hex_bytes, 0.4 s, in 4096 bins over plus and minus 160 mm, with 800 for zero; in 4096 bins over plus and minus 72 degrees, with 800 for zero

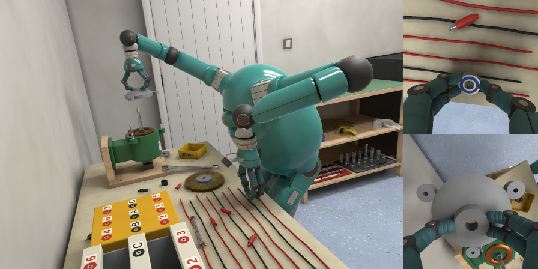R -323 173 1380, 0 100 1, 98 0 -22, 38, tips 0 -28 130, 12 28 131, -12 27 131. L 97 444 803, 1 100 -1, -36 1 93, 25, tips 0 21 145, 12 -20 146, -12 -22 147. Base. Camera 1282, -3 29 96, 99 12 0

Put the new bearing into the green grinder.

800800800800800800D0180080080080080080080080080082985378E800800800EBF8008007F380080080080080E7FF800800800
